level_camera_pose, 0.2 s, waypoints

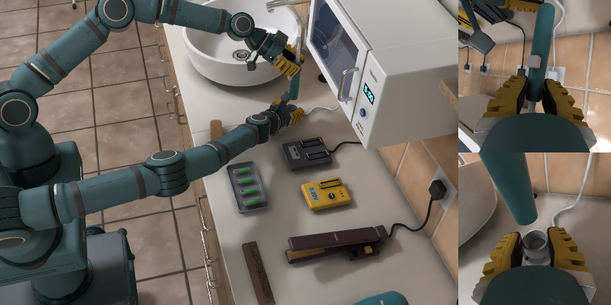R 171 1073 1129, 56 33 76, 79 7 -61, 39. L 177 908 1134, 82 51 -26, 31 0 95, 22. Camera 1113, -1 75 66, 100 2 0
R543768532556533576579507439039 L544727533582551474531500595022

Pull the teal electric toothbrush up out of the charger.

R543768532556533576579507439068 L544727533582550474530500595008
